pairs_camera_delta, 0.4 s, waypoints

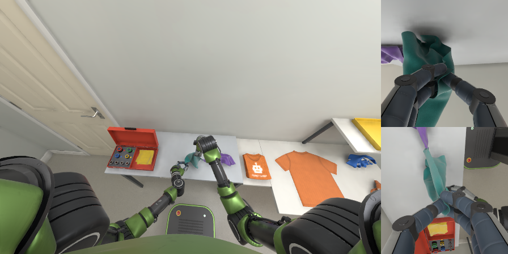R 41 169 832, -19 62 76, -4 77 -64, 0, tips 0 -4 145, 12 3 147, -12 3 147. L -43 271 951, 39 -21 89, -86 -43 28, 0, tips 0 4 146, 12 -6 148, -12 -3 147. Base. Camera 1036, 0 -59 -81

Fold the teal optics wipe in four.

R: position x=+13 y=+13 z=-10 rotation rx=-3.4 ry=+1.0 rz=+0.9 thumb thumb_x=+0 thumb_y=+21 thumb_z=-12 index index_x=+0 index_y=-18 index_z=-10 middle middle_x=+0 middle_y=-18 middle_z=-10 | L: position x=-19 y=-3 z=-26 rotation rx=-6.8 ry=+1.6 rz=+9.6 grip=+1 thumb thumb_x=+0 thumb_y=-24 thumb_z=-14 index index_x=+0 index_y=+21 index_z=-11 middle middle_x=+0 middle_y=+17 middle_z=-9 | base forward=+0 left=+0 turn_left=+0.0
